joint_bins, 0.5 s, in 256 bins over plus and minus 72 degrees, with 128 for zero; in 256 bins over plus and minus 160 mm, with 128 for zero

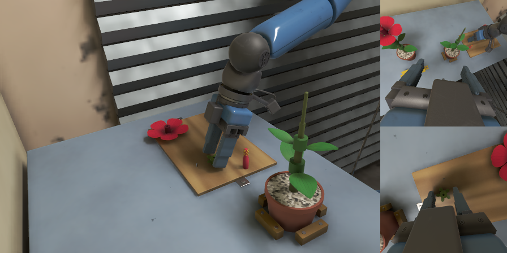R joints 1 18 61 -7 -60 20, 606 -252 30, 32 -11 -94, -33 -94 0, 46. L joints -3 1 116 27 -82 -36, 536 91 258, 51 -48 -72, -69 -73 0, 94. Torso joints 785. Base. Camera 958 144 411, -51 -70 -50, -78 63 -7

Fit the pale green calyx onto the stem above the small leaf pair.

128 129 124 128 131 128 117 128 128 128 128 128 128 255 128 128 128 128
